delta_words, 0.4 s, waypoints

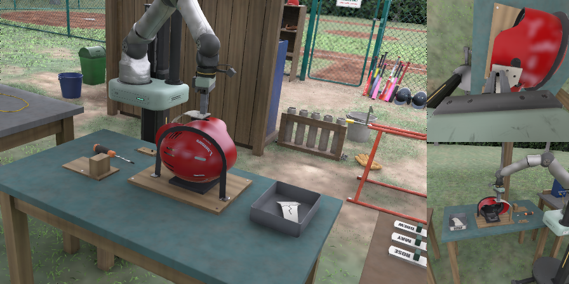R -1 405 1326, 0 100 0, -21 0 -98, 8. Base. Camera 656, 3 37 93, 100 -8 0

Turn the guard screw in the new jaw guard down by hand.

R right 1 down 1 cw 44 close 2 B500500500
